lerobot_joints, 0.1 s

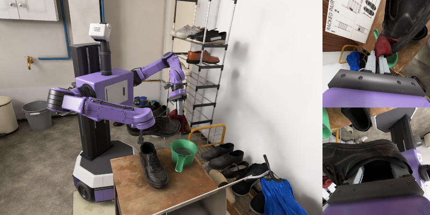R joints 124 46 52 89 22 -111 -71, 432 -159 771, -54 59 -60, -72 -70 -5, 76. L joints 128 31 65 97 101 56 -67, 558 9 807, 39 -46 -80, -81 24 -54, 11. Torso joints 419. Base. Camera 951 -834 1277, -46 77 -43, 84 54 6
{"right_j1.pos": 124.0, "right_j2.pos": 46.2, "right_j3.pos": 51.9, "right_j4.pos": 89.1, "right_j5.pos": 21.8, "right_j6.pos": -111.0, "right_j7.pos": -71.2, "right_grip.pos": 81, "left_j1.pos": 128.1, "left_j2.pos": 30.8, "left_j3.pos": 65.4, "left_j4.pos": 96.9, "left_j5.pos": 100.6, "left_j6.pos": 55.7, "left_j7.pos": -67.1, "left_grip.pos": 12, "t1.pos": 418.6, "forward.pos": 0.0, "left.pos": 0.0, "turn_left.pos": 0.0}

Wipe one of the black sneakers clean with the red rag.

{"right_j1.pos": 124.0, "right_j2.pos": 46.5, "right_j3.pos": 52.1, "right_j4.pos": 89.3, "right_j5.pos": 21.8, "right_j6.pos": -110.8, "right_j7.pos": -71.7, "right_grip.pos": 100, "left_j1.pos": 128.4, "left_j2.pos": 31.0, "left_j3.pos": 65.5, "left_j4.pos": 97.2, "left_j5.pos": 100.6, "left_j6.pos": 55.9, "left_j7.pos": -66.9, "left_grip.pos": 7, "t1.pos": 418.8, "forward.pos": 0.2, "left.pos": 0.0, "turn_left.pos": 0.0}
